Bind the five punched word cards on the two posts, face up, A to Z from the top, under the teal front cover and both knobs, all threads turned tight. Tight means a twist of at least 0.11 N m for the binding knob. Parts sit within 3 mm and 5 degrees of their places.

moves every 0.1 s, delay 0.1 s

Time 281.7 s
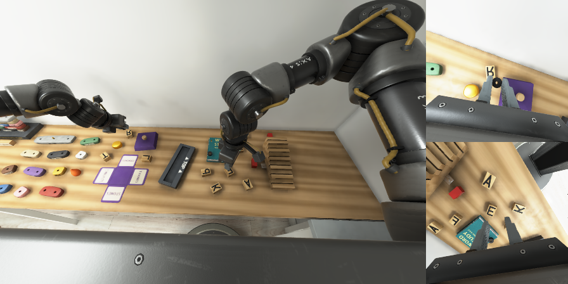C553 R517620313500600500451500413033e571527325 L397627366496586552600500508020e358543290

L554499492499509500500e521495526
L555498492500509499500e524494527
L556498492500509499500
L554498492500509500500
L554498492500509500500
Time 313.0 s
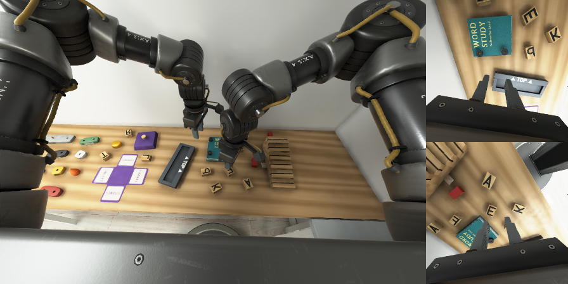C553 R517619313500600500451500413033e571526325 L486616347500600500464500407034e434519326

done
